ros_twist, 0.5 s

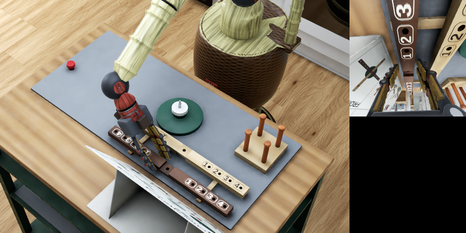R 731 180 918, 0 56 -83, -100 0 0, 50. Camera 1472 869 2346, -49 -41 -77, -64 77 0

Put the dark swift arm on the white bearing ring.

twist: {linear: {x: -0.002, y: 0.001, z: -0.006}, angular: {x: 0.00, y: 0.00, z: 0.00}}
gripper: {position: 0.026}
